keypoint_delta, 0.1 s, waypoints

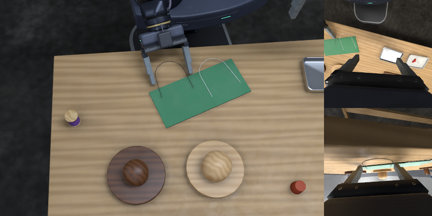R 35 850 451, 25 59 -77, 95 0 31, 93. L 354 640 508, 0 100 0, 97 0 23, 110. Camera 1716, 1 92 38, 100 -1 0

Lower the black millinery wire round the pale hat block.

R499500499513500504491500500 L500500500
